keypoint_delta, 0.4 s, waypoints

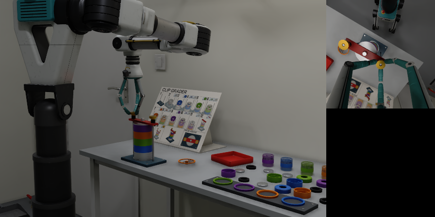R -128 278 1809, 0 100 0, -68 0 73, 24, tips 0 -18 199, 16 9 199, -16 9 199. Base. Camera 1283, 0 14 99, 100 1 0

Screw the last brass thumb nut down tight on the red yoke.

R500499499461500504536500497t500509497i490495497m510492496 B500500500
